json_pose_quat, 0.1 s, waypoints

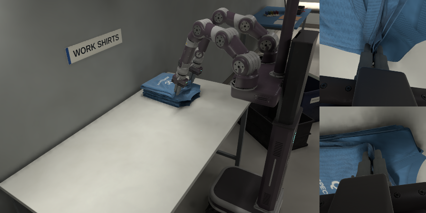R 535 -161 93, 26 -1 -97, -96 3 -26, 8. L 529 53 92, 26 -1 -97, -97 2 -26, 8. Base. Camera -282 1402 904, 50 -71 -50, -83 -56 -4
{"right": {"position": [0.535, -0.161, 0.093], "rotation": [0.092, -0.689, 0.713, -0.093], "gripper": 0.008}, "left": {"position": [0.529, 0.053, 0.092], "rotation": [0.090, -0.695, 0.707, -0.095], "gripper": 0.008}, "base": [0.000, 0.000, 0.000]}

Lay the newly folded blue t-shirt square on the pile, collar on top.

{"right": {"position": [0.532, -0.162, 0.092], "rotation": [0.084, -0.693, 0.710, -0.091], "gripper": 0.002}, "left": {"position": [0.526, 0.053, 0.092], "rotation": [0.093, -0.694, 0.707, -0.095], "gripper": 0.005}}
